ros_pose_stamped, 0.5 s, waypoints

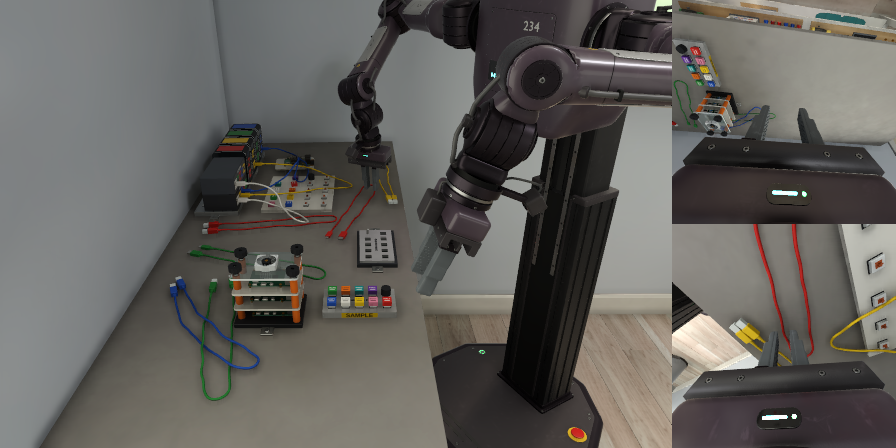R 214 -402 40, -12 -9 -99, 56 -83 0, 16. L 555 293 249, 34 -17 -93, 47 88 1, 40. Base. Camera 922 760 640, -40 -79 -47, -88 47 -3
right_pose: {position: {x: 0.2139, y: -0.4025, z: 0.0399}, orientation: {x: 0.953, y: 0.293, z: -0.070, w: 0.023}}
right_gripper: {position: 0.0157}
left_pose: {position: {x: 0.5549, y: 0.2930, z: 0.2490}, orientation: {x: 0.239, y: 0.952, z: -0.043, w: 0.187}}
left_gripper: {position: 0.0402}
base: {forward: 0.0000, left: 0.0000, turn_left: 0.000}

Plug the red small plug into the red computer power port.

right_pose: {position: {x: 0.2456, y: -0.3853, z: 0.0899}, orientation: {x: 0.996, y: 0.002, z: -0.092, w: 0.000}}
right_gripper: {position: 0.0227}
left_pose: {position: {x: 0.5552, y: 0.2938, z: 0.2480}, orientation: {x: 0.239, y: 0.952, z: -0.044, w: 0.187}}
base: {forward: -0.0001, left: 0.0000, turn_left: 0.000}
